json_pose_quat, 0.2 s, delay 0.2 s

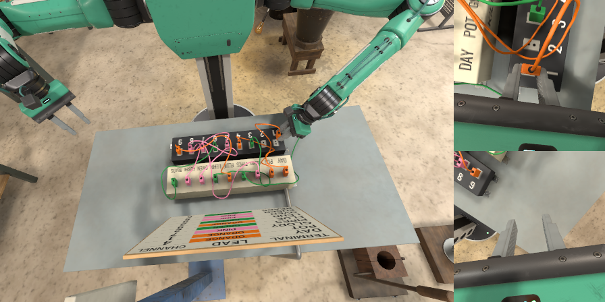R 435 -403 325, 18 19 -97, 69 -72 -1, 38. L 426 233 111, -1 -49 -87, -100 2 0, 24. Camera 818 36 818, -44 -2 -90, 9 99 -7
{"right": {"position": [0.435, -0.403, 0.325], "rotation": [0.053, -0.920, -0.368, -0.120], "gripper": 0.038}, "left": {"position": [0.426, 0.233, 0.111], "rotation": [0.182, 0.675, -0.692, 0.178], "gripper": 0.024}}

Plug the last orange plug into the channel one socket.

{"left": {"position": [0.426, 0.233, 0.092], "rotation": [0.184, 0.676, -0.689, 0.185], "gripper": 0.000}}
